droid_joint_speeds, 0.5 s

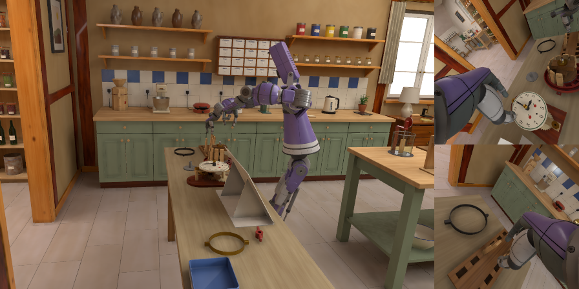R joints 86 21 -86 75 41 -95 100, 577 -129 184, -3 -3 -100, 70 -72 0, 23, tips 15 21 124, 15 73 125, 7 43 74, -10 40 66. L joints 47 107 -30 115 105 -54 1, 374 400 373, 0 0 -100, -96 26 0, 21, tips 15 -22 124, 15 -72 125, 6 -43 74, -10 -40 66. Torso joints 526. Base. Camera 167 2263 779, 14 -95 -27, -99 -16 5

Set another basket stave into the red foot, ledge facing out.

[-0.03, -0.06, 0.03, -0.20, -0.02, 0.00, 0.10, 0.77, 0.000, 0.000, 0.000, 0.000, 0.000, 0.000, 0.000, 0.000, 0.000, 0.000, 0.000, 0.000, 0.00, 0.00, 0.00, 0.00, 0.00, 0.00, 0.00, 0.78, 0.000, 0.000, 0.000, 0.000, 0.000, 0.000, 0.000, 0.000, 0.000, 0.000, 0.000, 0.000, 0.000, 0.000, 0.000, 0.000]
